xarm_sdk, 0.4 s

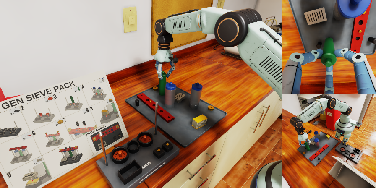R 649 -116 126, 0 -1 -100, 64 77 -1, 30, tips 0 -25 146, 20 11 146, -19 11 147. Base. Camera 98 545 570, 62 -56 -55, -68 -73 -2
arm.set_servo_cartesian([649.3, -115.9, 125.8, -179.6, 0.1, 140.1])
arm.set_gripper_position(180)
arm.move_thumb(0.0, -24.6, 146.3)
arm.move_index(19.8, 11.1, 146.0)
arm.move_middle(-18.7, 11.5, 146.6)
base.move(0.0, 0.0, 0.0)

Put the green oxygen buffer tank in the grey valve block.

arm.set_servo_cartesian([649.4, -115.9, 140.0, -179.6, 0.1, 140.1])
arm.set_gripper_position(92)
arm.move_thumb(0.0, -12.6, 141.7)
arm.move_index(6.3, 3.7, 139.6)
arm.move_middle(-3.1, 1.9, 138.9)
base.move(-0.2, -0.1, 0.0)
